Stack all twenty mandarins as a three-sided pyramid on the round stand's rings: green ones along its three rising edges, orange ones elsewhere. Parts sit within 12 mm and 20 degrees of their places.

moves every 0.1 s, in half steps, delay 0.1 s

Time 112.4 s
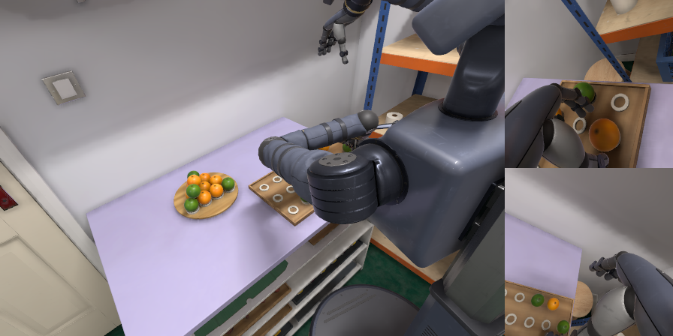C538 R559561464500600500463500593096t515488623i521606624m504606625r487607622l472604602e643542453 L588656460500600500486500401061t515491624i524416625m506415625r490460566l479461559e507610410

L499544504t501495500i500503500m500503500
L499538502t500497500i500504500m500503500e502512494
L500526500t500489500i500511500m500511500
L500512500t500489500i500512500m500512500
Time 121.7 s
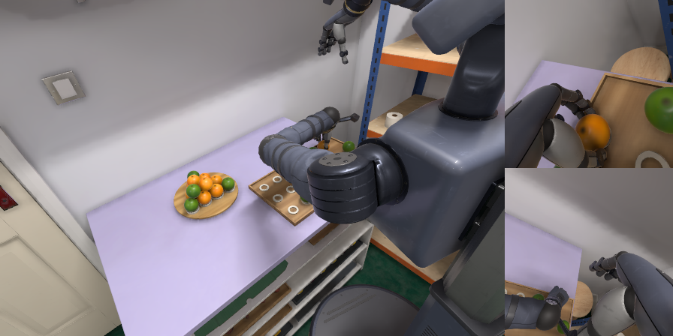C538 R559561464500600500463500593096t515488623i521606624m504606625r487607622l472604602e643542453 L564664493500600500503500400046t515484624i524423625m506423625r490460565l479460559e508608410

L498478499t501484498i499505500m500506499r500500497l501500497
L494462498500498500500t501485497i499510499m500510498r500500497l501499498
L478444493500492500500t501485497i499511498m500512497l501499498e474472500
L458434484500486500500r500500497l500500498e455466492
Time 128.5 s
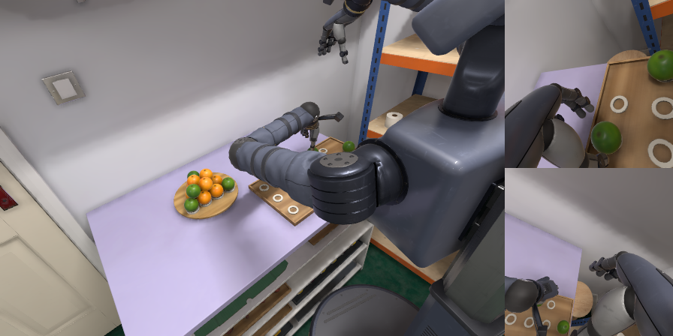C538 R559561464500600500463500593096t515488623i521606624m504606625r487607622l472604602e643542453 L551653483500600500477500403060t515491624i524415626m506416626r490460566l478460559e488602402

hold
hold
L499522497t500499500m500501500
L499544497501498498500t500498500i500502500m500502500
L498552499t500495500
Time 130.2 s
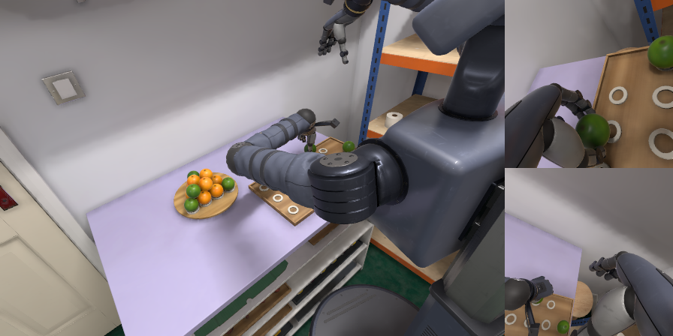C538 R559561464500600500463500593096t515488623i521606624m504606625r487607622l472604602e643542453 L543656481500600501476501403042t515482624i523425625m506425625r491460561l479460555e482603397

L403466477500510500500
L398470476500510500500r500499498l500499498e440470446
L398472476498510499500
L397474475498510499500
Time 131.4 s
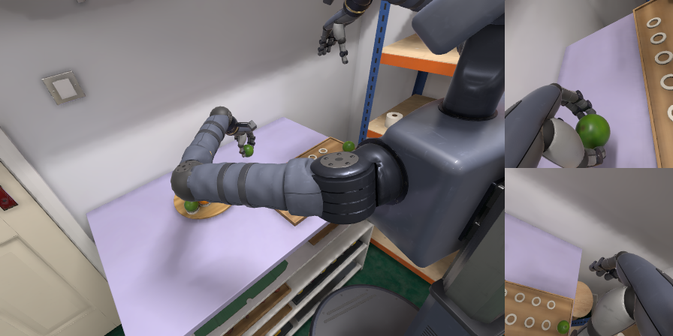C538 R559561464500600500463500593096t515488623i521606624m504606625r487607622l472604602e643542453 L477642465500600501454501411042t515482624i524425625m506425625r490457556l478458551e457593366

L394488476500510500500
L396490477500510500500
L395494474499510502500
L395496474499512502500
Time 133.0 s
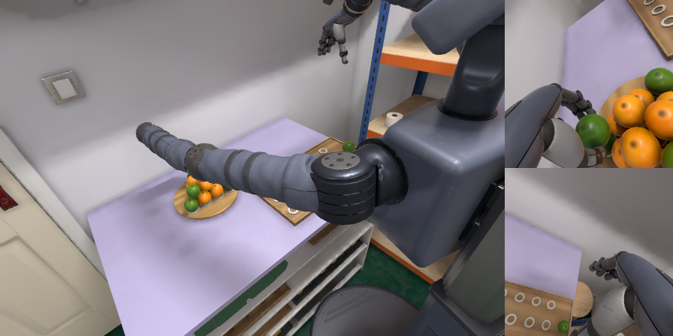C538 R559561464500600500463500593096t515488623i521606624m504606625r487607622l472604602e643542453 L428646454500600500438500421042t515482624i524425625m506425625r490457556l478458551e464591381

L505538496499500502500
L503528495t501487498i499505499m500507499
L504518498t500496500i500502500m500502500
L501508498t500501500i500499500m500499500
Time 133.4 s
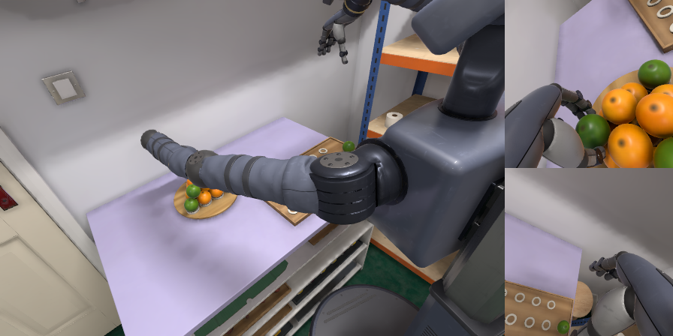C538 R559561464500600500463500593096t515488623i521606624m504606625r487607622l472604602e643542453 L429652453499600500438499421043t515482624i524425625m506424626r490457556l478458551e464595379

Lt500502500i500498500m500498500
Lt500503500i500497500m500497500
L500498500t500503500i500496500m500496500
L500492500t500504500i500495500m500495500r500502504l500502503
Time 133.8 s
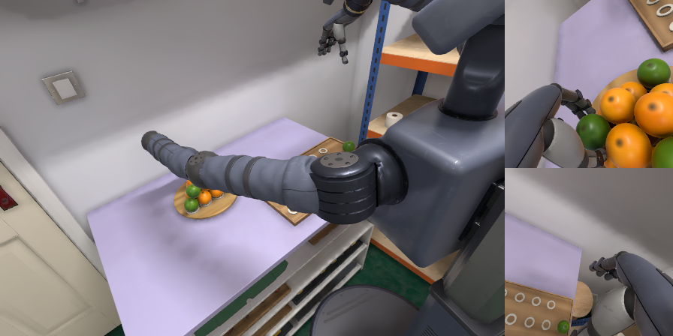C538 R559561464500600500463500593096t515488623i521606624m504606625r487607622l472604602e643542453 L429653453499600500438499421050t515486625i524421626m506421626r490457556l478458551e464595379

L503476499i500497500m500497500l500501503
L506462499t500503500i500497500m500497500r500502507l501502506
L521460497500498500500t500503500i500497500m500497500l500501503e474488452
L539466492500494500500e464492431
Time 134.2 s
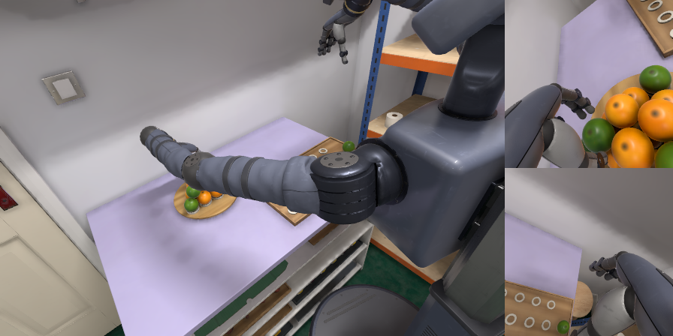C538 R559561464500600500463500593096t515488623i521606624m504606625r487607622l472604602e643542453 L431646453499600500439499421058t515490625i524417626m506417626r490459562l478460556e461593374

L551470488501492498500r500500502l500500502
L569476486501490498500r500500502
L588480483500488500500r500500502
L601488480500486500500r500500502l500500501
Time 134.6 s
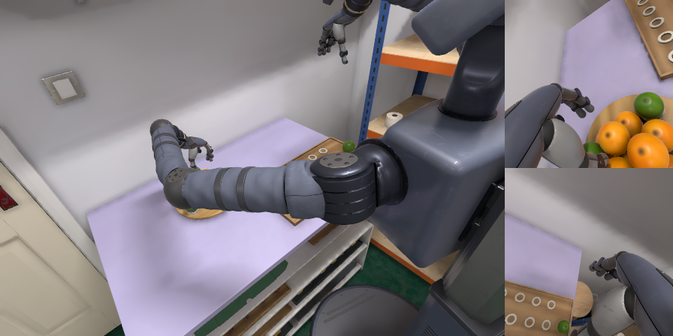C538 R559561464500600500463500593096t515488623i521606624m504606625r487607622l472604602e643542453 L445641450499600499445499416061t515491625i524416626m506415626r490460565l478460558e454593357

L611494480501486498500l500500501
L615500477501486498500e490488453
L615502477499484497500
L615504477499484497500
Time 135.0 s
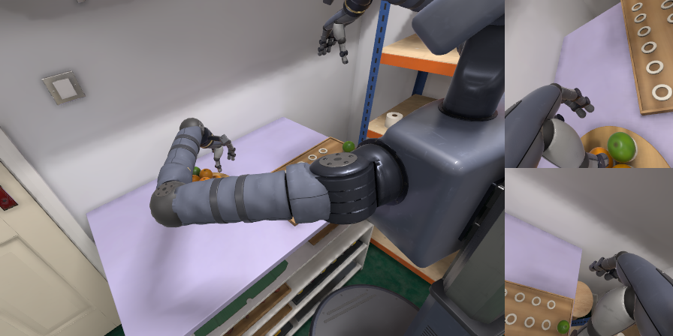C538 R559561464500600500463500593096t515488623i521606624m504606625r487607622l472604602e643542453 L469641445499600500455499411061t515491625i524416626m506415626r490460566l478460559e452591346

L615508477501484498500l501501501
L614508479501484498500
L612510478498484499500
L612514478498484499500
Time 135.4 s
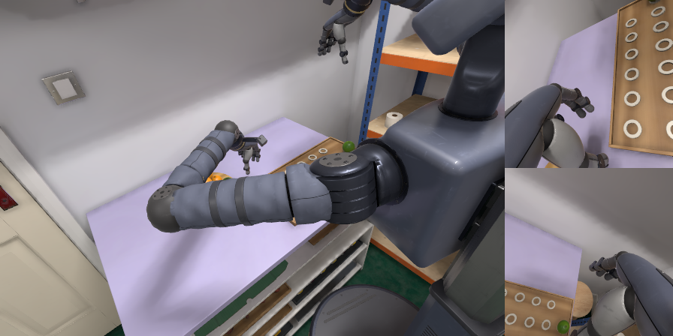C538 R559561464500600500463500593096t515488623i521606624m504606625r487607622l472604602e643542453 L493643440499600500466499406061t515491625i524416626m506415626r490460566l479461560e452592345

L614514479501484498500
L611516480501484498500
L611518480498484499500e515528558
L611518480498484499500
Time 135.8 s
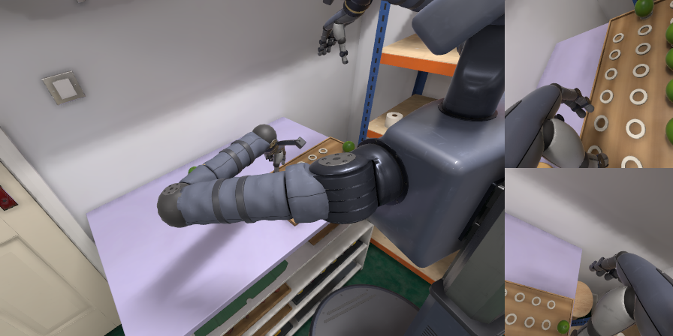C538 R559561464500600500463500593096t515488623i521606624m504606625r487607622l472604602e643542453 L517646436500600500477500403061t515491625i524416626m506415626r490460566l479461560e455597355

L611520480500484500500
L604522480500484500500
L596522481500484500500
L578522484500486500500
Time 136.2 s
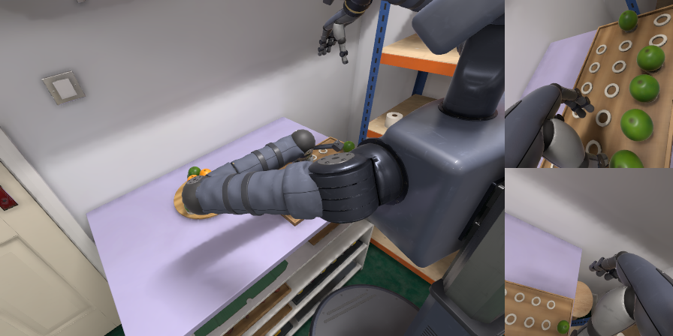C538 R559561464500600500463500593096t515488623i521606624m504606625r487607622l472604602e643542453 L540651432500600500489500401061t515491625i524416626m506415626r490460566l479461560e464608371

L557522490500488500500
L533514493500492500500e526518529
L512506496
hold
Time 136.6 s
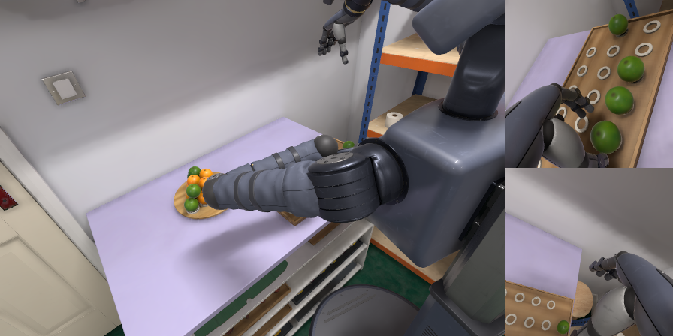C538 R559561464500600500463500593096t515488623i521606624m504606625r487607622l472604602e643542453 L548654430500600500495500400061t515491625i524416626m506415626r490460566l479461560e470613378

hold
hold
hold
L499522502t500499500m500501500
L499542502t500494500i500503500m500503499r500500499l500500499
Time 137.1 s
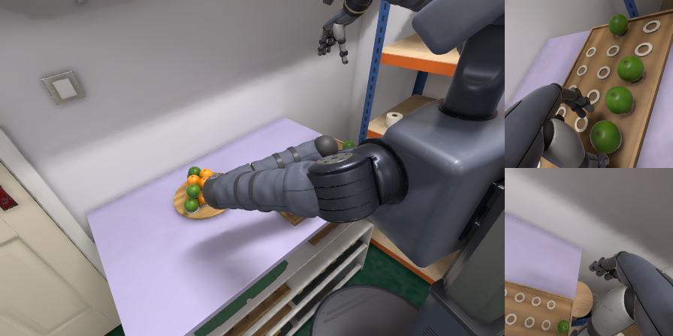C538 R559561464500600500463500593096t515488623i521606624m504606625r487607622l472604602e643542453 L548654430500600500495500400061t515491625i524416626m506415626r490460566l479461560e470613377

L498546499t500498500i500501500m500502500r499500500l500499500
L498538499t500493499i499504499m500504499r500500498l500500499
L500526500t500495500i500506500m500507500r500500501l500500501
L500514500t500489500i500512500m500512500
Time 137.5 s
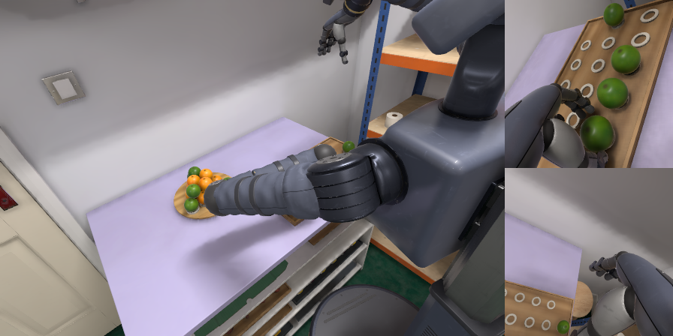C538 R559561464500600500463500593096t515488623i521606624m504606625r487607622l472604602e643542453 L547663430500600500495500400052t515486624i523419625m506419625r490460565l479461559e470617375

Lt500499500i500502500m500502500r500500501
Lt501494499i500500499r500500499l500500499
L500500500t501487497i499502499m500501498r500500497l501500497
L500496500t501483497i499506499m500505498
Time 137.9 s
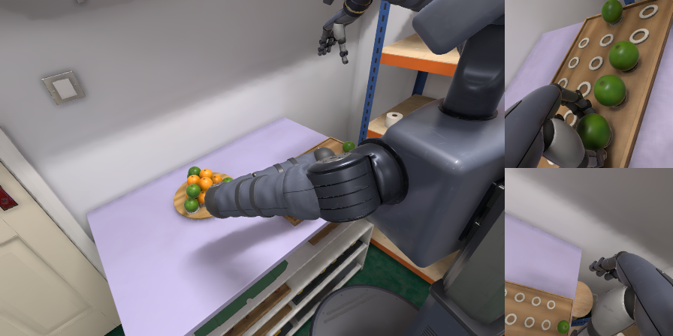C538 R559561464500600500463500593096t515488623i521606624m504606625r487607622l472604602e643542453 L547664430500600500495500400046t515483624i524422625m506422625r490460566l478461559e470618374

L500480500t501486498m500506499r500500497l501499497
L494464501t501486498i499511499m500510498r500500497l501500497
L471452505e476462494
L444448509t501485497r500500497l500500498
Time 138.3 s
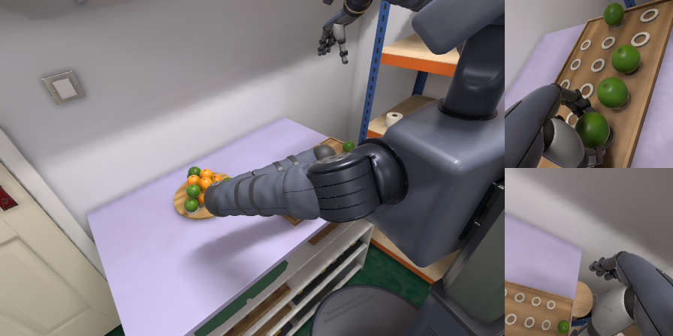C538 R559561464500600500463500593096t515488623i521606624m504606625r487607622l472604602e643542453 L546659430500600500495500400042t515481624i523423625m506424625r490460562l479461556e468614374

L417452513r500500497l500500498
L400462514
L393470514r500499497l500499498
L392474515
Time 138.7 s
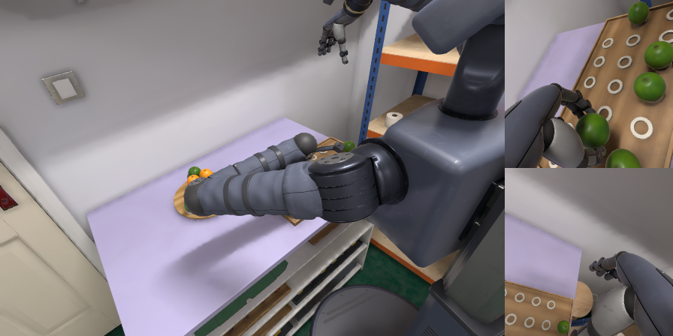C538 R559561464500600500463500593096t515488623i521606624m504606625r487607622l472604602e643542453 L531651433500600500495500400042t515481624i523424625m506424625r490460559l479461553e460605365

L392478515
L392480515e478456438
L390482514r499499499l500499499
L389484516
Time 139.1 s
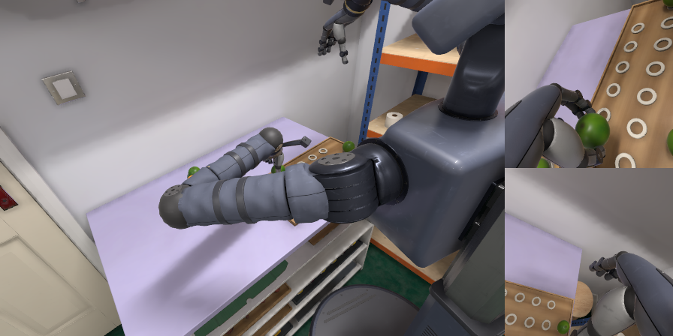C538 R559561464500600500463500593096t515488623i521606624m504606625r487607622l472604602e643542453 L505645436500600500494500400042t515481624i523424625m506424625r490459557l479459552e453594347

L389488516
L390490514t500484497r500498499
L390492514
L392494515
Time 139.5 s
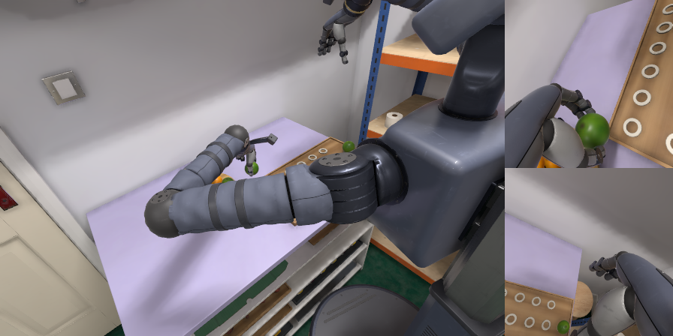C538 R559561464500600500463500593096t515488623i521606624m504606625r487607622l472604602e643542453 L481643439500600500494500400042t515481624i523424625m506424625r490457556l478459551e452590339

L399498515
L407500514
L429506511
L451510506
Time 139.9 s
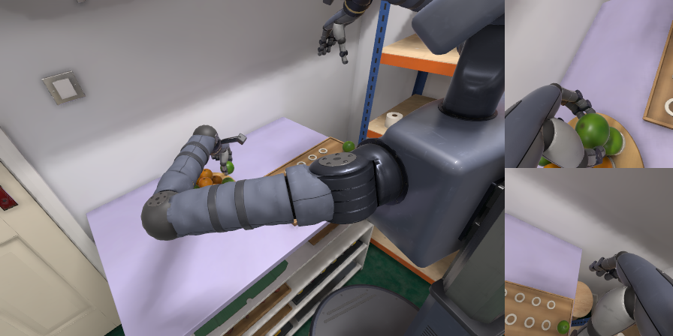C538 R559561464500600500463500593096t515488623i521606624m504606625r487607622l472604602e643542453 L462643442500600500494500400042t514481624i523424625m506424625r490457556l478459551e451590339

L476508504
L493502500
hold
hold
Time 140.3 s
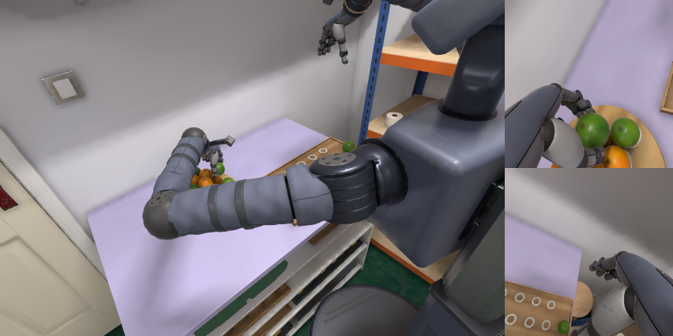C538 R559561464500600500463500593096t515488623i521606624m504606625r487607622l472604602e643542453 L455644443500600500494500400042t514481624i523424625m506424625r490457556l478459551e452591340

L498520496
L494538494e501504496
L494540494e500502500
L494530498t501488498i500506499m500506499
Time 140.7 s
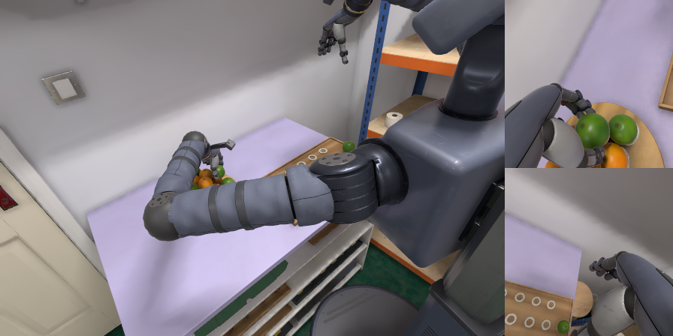C538 R559561464500600500463500593096t515488623i521606624m504606625r487607622l472604602e643542453 L454649442500600500494500400042t514481624i523424625m506424625r490457556l478459551e452591339

L497518501t500496500i500502500m500502500
L500510500t500501500i500499500m500499500
Lt500502500i500498500m500498500
Lt500503500i500497500m500497500
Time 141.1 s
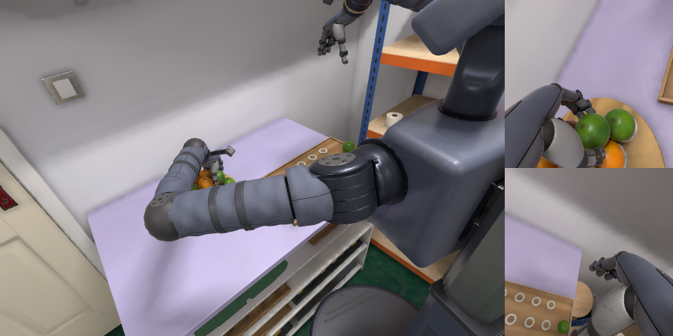C538 R559561464500600500463500593096t515488623i521606624m504606625r487607622l472604602e643542453 L454653442500600500494500400045t514483624i524423625m506423625r490457556l478459551e452592340

L501496498t500503500i500496500m500496500
L501490498t501505500i500496500m500496500r500502504l500500503
L503476499t501503500i500498500m500498500r500501503l500501503
L512466500t501504500i500497500m500497500r500502507l501502506
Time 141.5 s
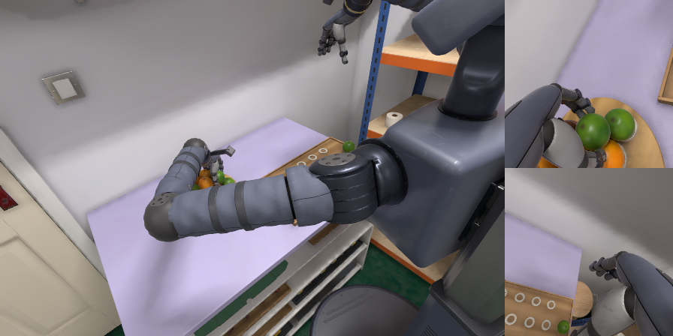C538 R559561464500600500463500593096t515488623i521606624m504606625r487607622l472604602e643542453 L454652442500600500495500400054t515487624i524418625m506419625r490458558l478459552e452591339

L541466503500502500500t500504500i500497500m500497500r500501504l500501503
L572472507t500503500r500500504l500500503
L595480508500504500500r500500502l500500502
L609486509500506500500r500500502
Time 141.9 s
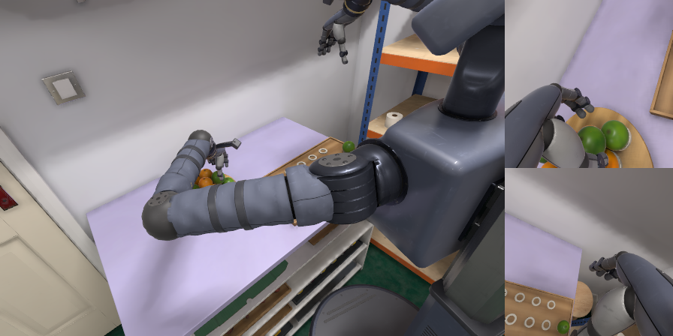C538 R559561464500600500463500593096t515488623i521606624m504606625r487607622l472604602e643542453 L465645443500600500494500400060t515491624i524416625m506416625r490459563l478460557e452591341

L613492507r500500502
L614496508500504500500r500500502l501500501
L614498508500506500500r500501501e507508548
L614500508r500501501
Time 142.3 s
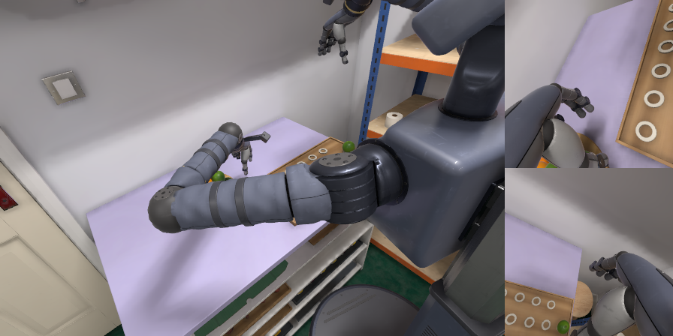C538 R559561464500600500463500593096t515488623i521606624m504606625r487607622l472604602e643542453 L489644445500600500490500401061t515491624i524415625m506416625r490459565l479460559e453593349

L613500507500504500500l500501501
L613504507500504500500
L613504507500506500500
L614504508e533520581
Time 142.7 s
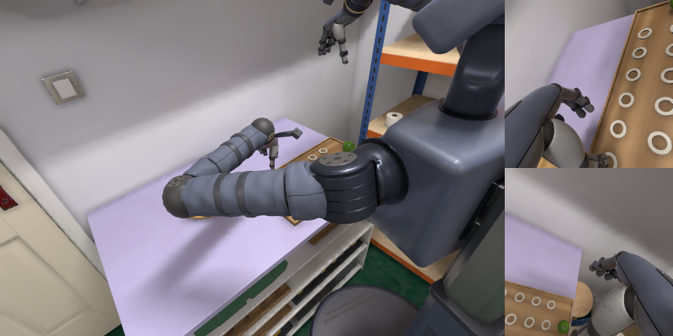C538 R559561464500600500463500593096t515488623i521606624m504606625r487607622l472604602e643542453 L513644446499600500487500401061t515491624i524415625m506416625r490460566l479461560e457598363

L614506508498504499500
L613508507500506500500
L613510507500506500500
L613510507500504500500
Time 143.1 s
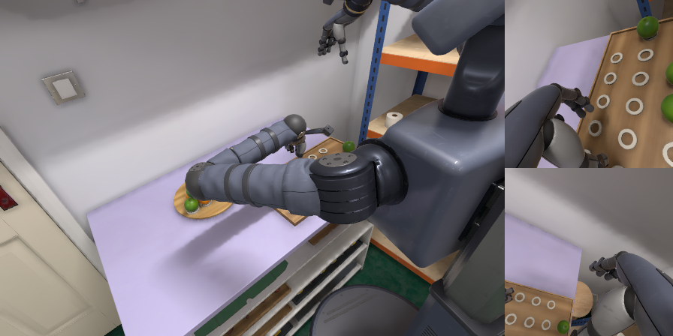C538 R559561464500600500463500593096t515488623i521606624m504606625r487607622l472604602e643542453 L537646448499600500483500401061t515491624i524415625m506416625r490460566l479461560e467603381

L613512507500504500500e570520579
L612516508500504500500e574518573
L603520507500506500500e575520561
L592522505e568520549
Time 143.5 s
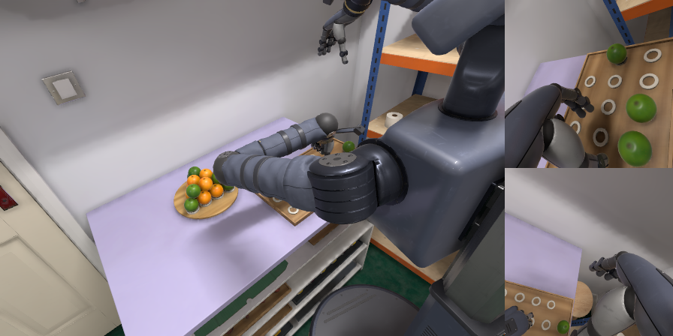C538 R559561464500600500463500593096t515488623i521606624m504606625r487607622l472604602e643542453 L558648449499600500481500402061t515491624i524415625m506416625r490460566l479461560e479606393

L567524503501504498500e556522532
L544524502e535520516
L522516500
L507506500500502500500
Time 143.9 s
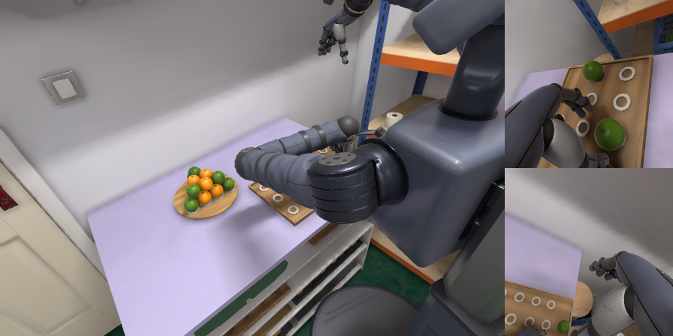C538 R559561464500600500463500593096t515488623i521606624m504606625r487607622l472604602e643542453 L574654450500600500478500403061t515491624i524415625m506416625r490460566l479461560e492611401

hold
hold
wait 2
L498500499
hold
